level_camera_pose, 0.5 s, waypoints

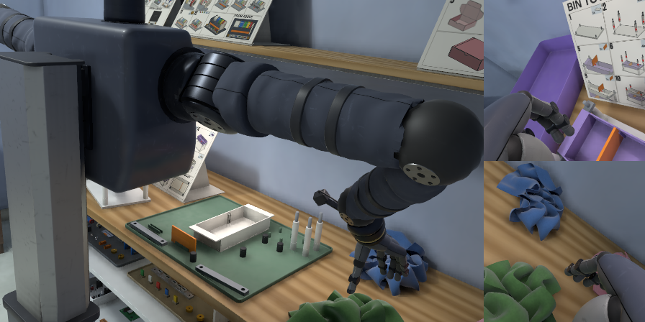R 302 501 806, 0 100 0, 78 0 62, 96, tips 15 -12 123, 21 106 124, 4 106 125, -13 107 122, -28 104 102. L -431 405 1531, -2 100 3, 5 3 -100, 31, tips 14 -24 124, 24 -70 126, 6 -69 125, -10 -40 66, -21 -39 59. Base. Camera 653, 2 31 95, 100 -8 0
R576625451500600500578500562096t500500500i500500500m500500500r500500500l500500500 L392601633498600503505503400031t500500500i500500500m500500500r500500500l500500500 B500500500

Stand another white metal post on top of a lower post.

L436607608500600502471501404030t500499500m500499500l500500499
